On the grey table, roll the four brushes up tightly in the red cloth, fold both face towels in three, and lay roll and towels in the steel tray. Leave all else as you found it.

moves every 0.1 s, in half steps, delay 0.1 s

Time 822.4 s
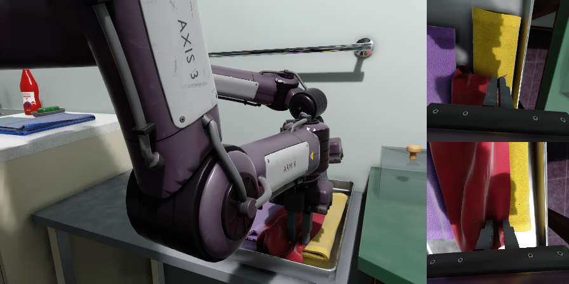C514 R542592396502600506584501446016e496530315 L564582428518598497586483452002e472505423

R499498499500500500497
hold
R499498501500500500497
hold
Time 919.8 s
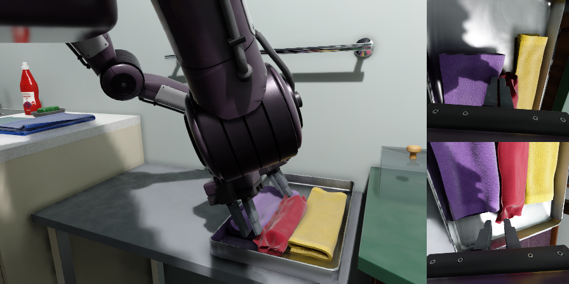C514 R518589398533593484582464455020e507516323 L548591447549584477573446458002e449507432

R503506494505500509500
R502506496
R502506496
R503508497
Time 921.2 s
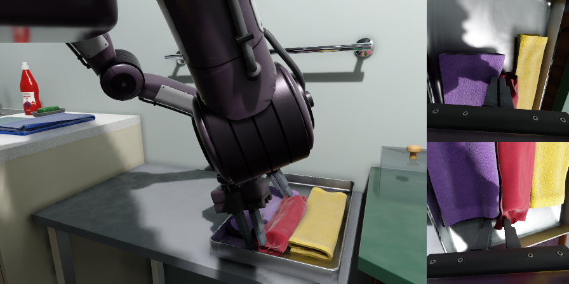C514 R520594397528595487583469454020e509516322 L548591447549584477573446458002e449507432

R503502497
hold
R502500496
R502500496500500500496
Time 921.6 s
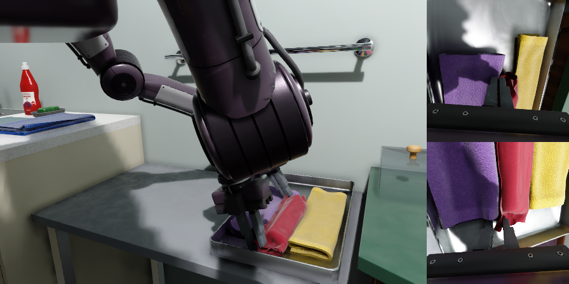C514 R521595397528595486583469454016e509515322 L548591447549584477573446458002e449507432

hold
R503498497500500500497
hold
R500498497501500499497
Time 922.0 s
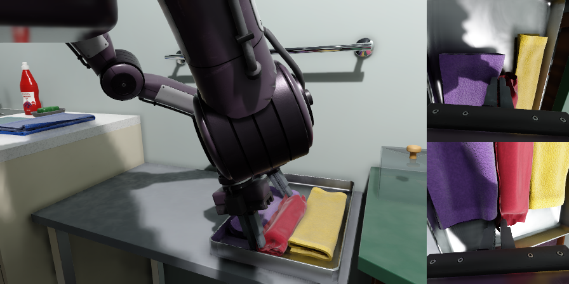C514 R521595397528595485583469455008e509515322 L548591447549584477573446458002e449507432

hold
R497500497501500501497
hold
R500500497
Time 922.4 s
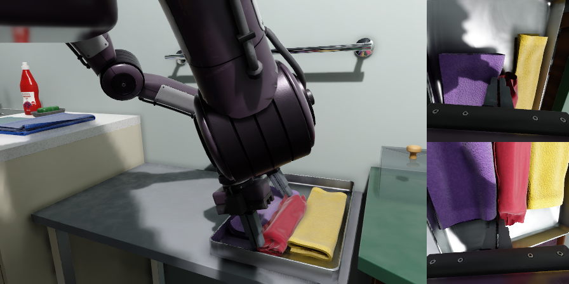C514 R521595397528595486583469454002e509515322 L548591447549584477573446458002e449507432

R500500497500500500506
hold
hold
hold
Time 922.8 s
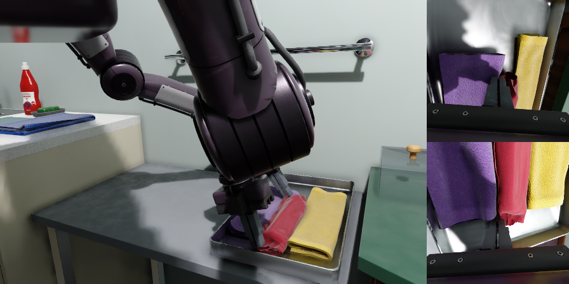C514 R521595397528595486583469454002e509515322 L548591447549584477573446458002e449507432

hold
R500494497 L497494497501500501500
R500490497 L497490497
R500486497 L497488497503500503500
R500486497 L500490497503500503500
R500488497 L502490496503500503500
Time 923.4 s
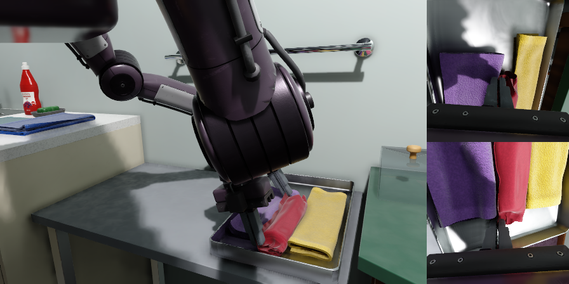C514 R521593397528595486583469454002e509516321 L548590447548585478574447457002e448507433

R500488497 L500490497
R500488497 L500490497501500501500
R502488496 L500490497501500504500
R502488496 L502490496503500506500
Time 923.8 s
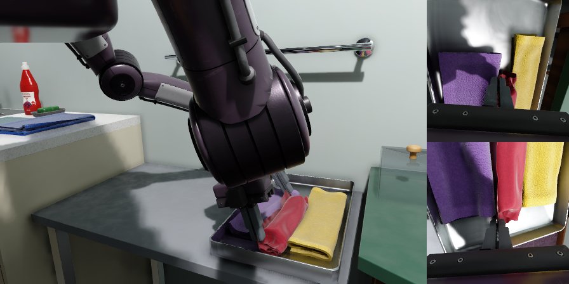C514 R521591396528595486583469454002e508516321 L548588447547586479574449457002e448507433

R503488494 L502492496503500506500
R503490494501498501500 L504490496504500504500
R503490494 L504490496505500506500
R506490495 L504492496504500507500
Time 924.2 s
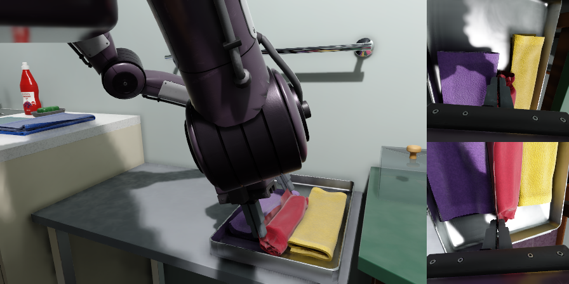C514 R522589396527595486584469454002e507517319 L549587447543588481576453456002e450506433

R507490493 L506494495503500506500
R507492493 L506494495503500506500
R507496493501500501500 L507494493504500507500
R507498493 L507496493504500507500
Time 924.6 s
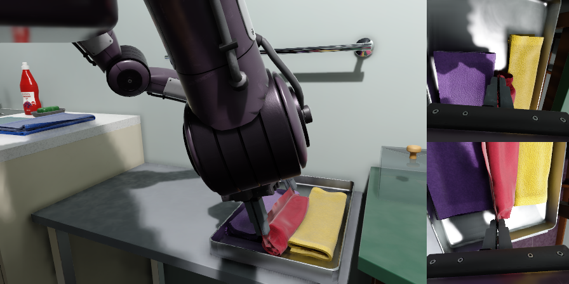C514 R524587395527595487584470455002e507517318 L551585446539591483579458455002e453505433

R509498492500500503500 L507496493504500507500
R512498492501500504500 L507496493504500507500
R512498492 L509498492505500509500
R512498492501500501500 L512498492505500509500
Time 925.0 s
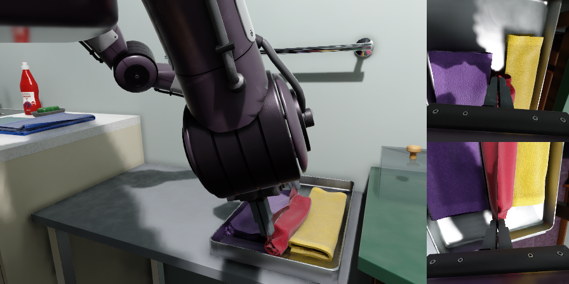C514 R526587394525596487585472455002e507518317 L552585445534593485580463454002e458502432

R510498493503500503500 L510500491504500507500
R506500495
L500498497501500501500
hold
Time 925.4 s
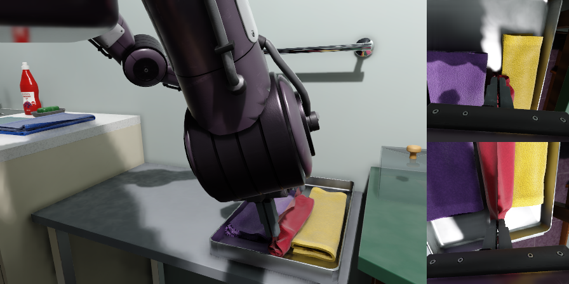C514 R528587393523597489585475454002e508518315 L555586444529595488582469453002e463500430

hold
hold
hold
hold
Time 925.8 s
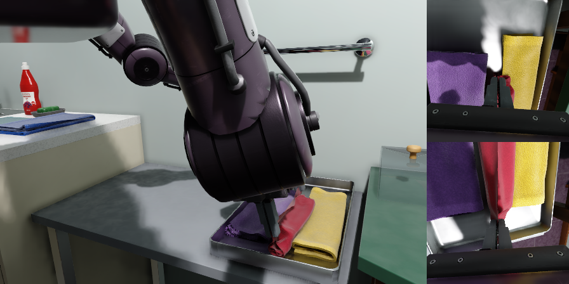C514 R528587393523597489585474454002e508518315 L555586444529595488583469453002e463499430

R500498500
hold
hold
hold
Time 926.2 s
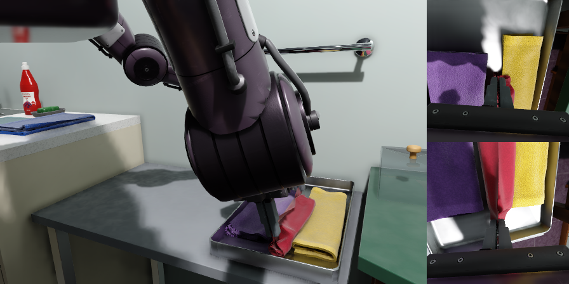C514 R528587393523597489585474454002e508518316 L555586444529595488583469453002e463499430

L497498497503498506500
L499500496504498510520
hold
hold
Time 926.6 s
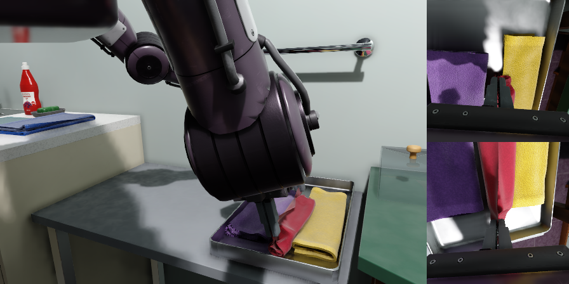C514 R528587393523597489585474454002e508518316 L555586444525596490584473453002e466498430

hold
hold
L497498497
hold
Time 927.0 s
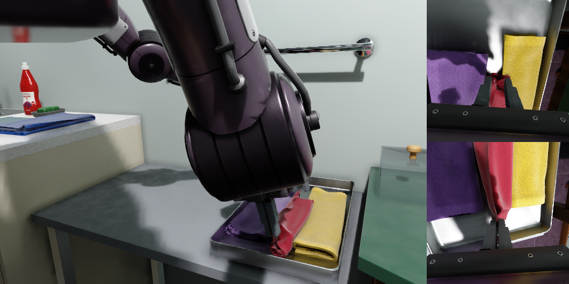C514 R528587393523597489585474454002e508518316 L555586444524596490584474453021e466497429

L500496497
L502496496
L502496493
L502498493
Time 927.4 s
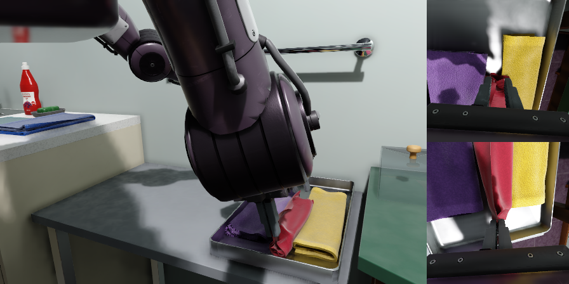C514 R528587393523597489585474454002e508518316 L556586443524596490584474453022e467497429

hold
L499498496
L497498494
L496500493
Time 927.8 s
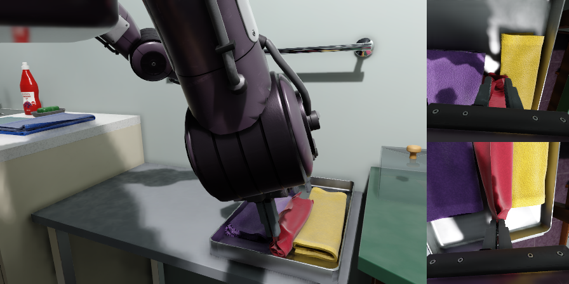C514 R528587393523597489585474454002e508518316 L556586443524596490584474453022e468497429

hold
hold
hold
L494496500503500503506
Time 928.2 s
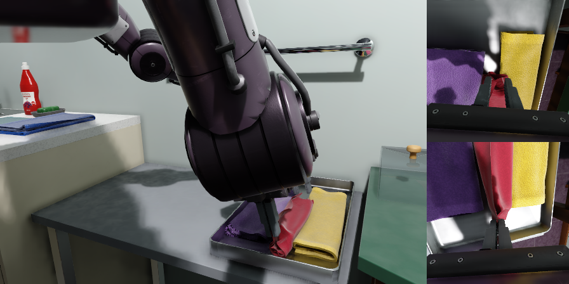C514 R528587393523597489585474454002e508518316 L556587442524596490584474453022e467497428

L492496500504500507500
L493496498504500507500
L493496498504500507500
L493496498504500507500
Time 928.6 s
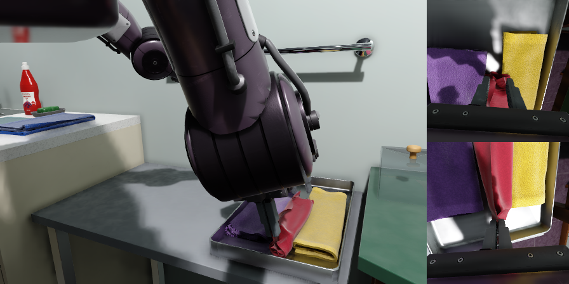C514 R528587393523597489585474454002e508518316 L556586442520598492585479452028e469496428

L494496497504500507500
L496498498
L496500498
L497504497
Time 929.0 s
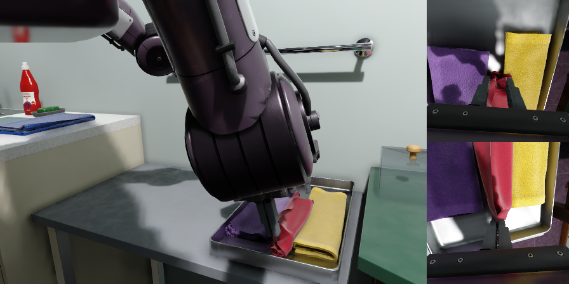C514 R528587393523597489585474454002e508518316 L555587443516599494586483452028e471494427

L496508496
L494510497
L496510498
L499512499e515490489
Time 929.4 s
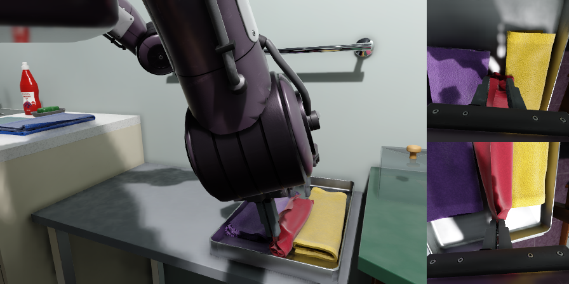C514 R528587393523597489585474454002e508518316 L555589442516599494586483452028e472493426

Re507496510 L497512497e513492488
L494508497e509494492
hold
hold
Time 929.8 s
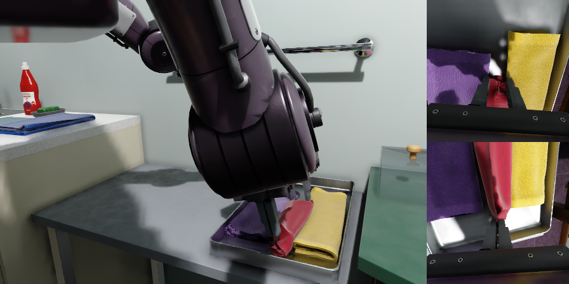C514 R528587393523597489585474454002e508517316 L555592443516599494586483452028e474493425

hold
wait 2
L494494497
hold
hold
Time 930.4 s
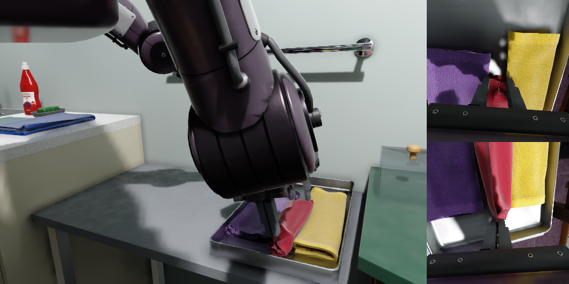C514 R528587393523597489585474454002e508517316 L555592442516599494586483452028e474493425

hold
L494496497495500486496
L493496495491500476500
L489500497492500483500
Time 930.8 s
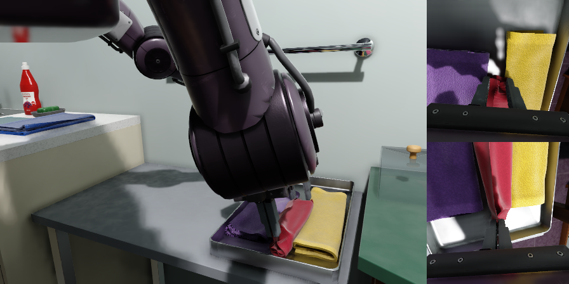C514 R529587393523597489585475454002e508517316 L555592442522597492585477452028e470496426

L494498497
hold
L499498496501500499496
hold
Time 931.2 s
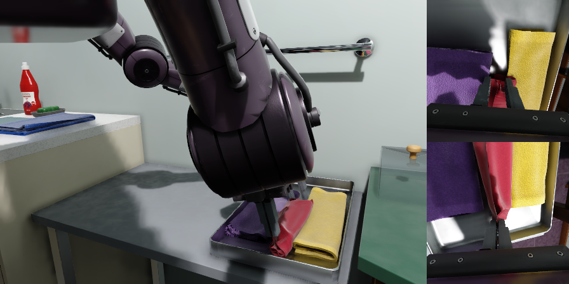C514 R528587393523597489585474454002e508517316 L554592442528596490583471453019e464500428

L494498497500500500496
L494498497
L496500498
L496502498
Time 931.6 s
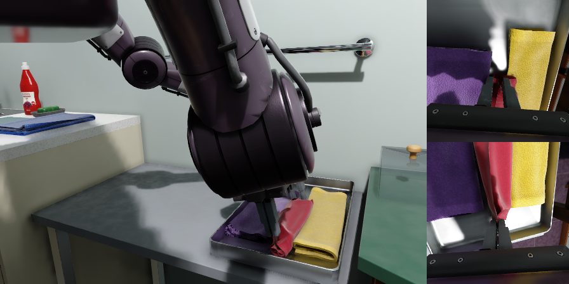C514 R528587393523597489585474454002e508517316 L554592442528595490583471453016e463501428

L497504497
L497504497
L497504497
hold
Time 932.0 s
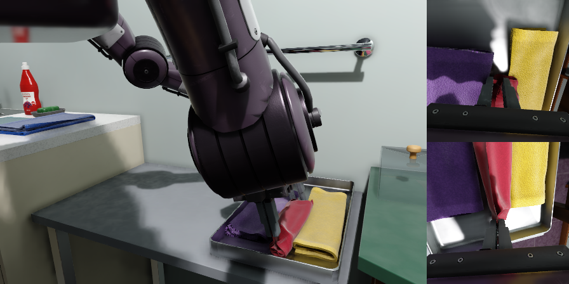C514 R528587393523597489585474454002e508517316 L554593442528595490583471453016e464500428

hold
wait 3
L499498499
hold
hold
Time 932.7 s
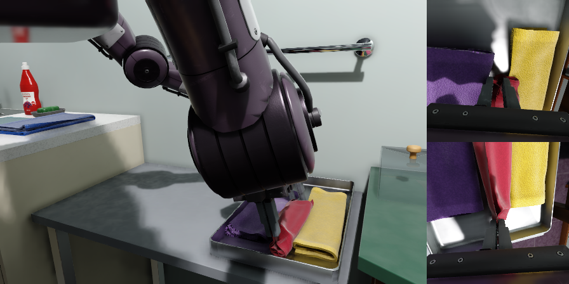C514 R528587393523597489585474454002e508517316 L554594442528596490583471453016e464500428

hold
L497498497500500500496
L499498496
L502498496
hold
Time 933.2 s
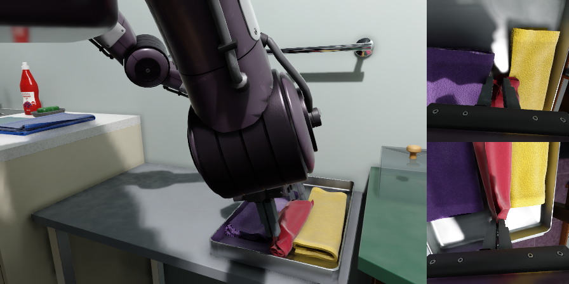C514 R528587393523597489585474454002e508517316 L554594442528596490583471453016e465500427

L497498497501500499497
hold
L497498497500500500497
hold
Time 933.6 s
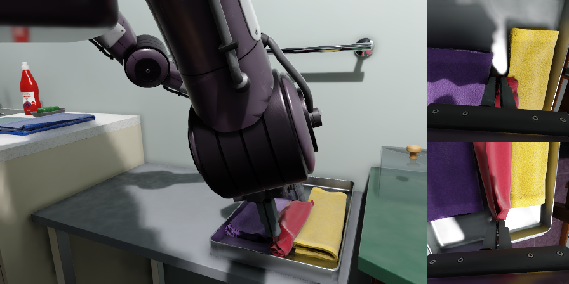C514 R528587393523597489585474454002e508517316 L554594442528595490583471452007e465500427

hold
hold
L497496497500500500497
hold
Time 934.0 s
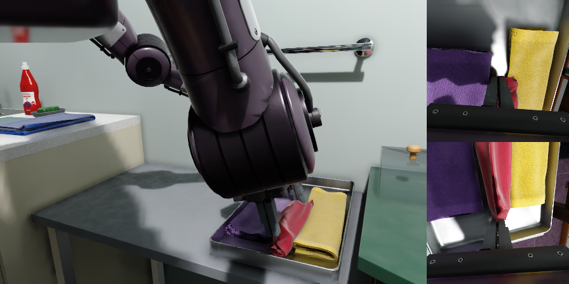C514 R528587393523597489585474454002e508517316 L555594442528595490583471453002e465499427

hold
L496498498500500500506
hold
L497494497
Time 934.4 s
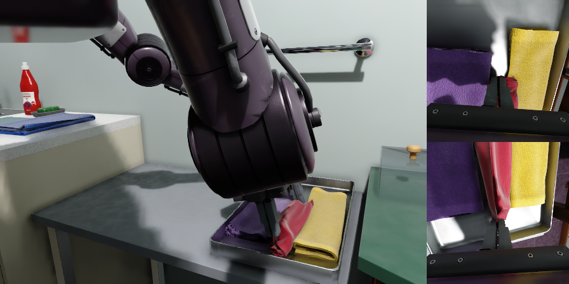C514 R528587393523597489585474454002e508517316 L554594442528596490583471453002e466499427

L497490497
R499498499 L496490498
R499496499500502500500 L496490498
L499488499499500501500
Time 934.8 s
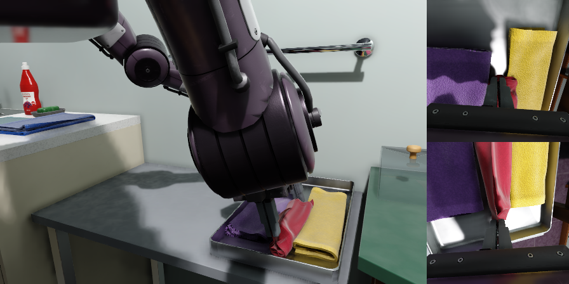C514 R528587393523597489585474454002e508517316 L554593442528596490583471453002e465500427

R499496499 L499486499
L497486497
R499496499 L494488497
L496488498
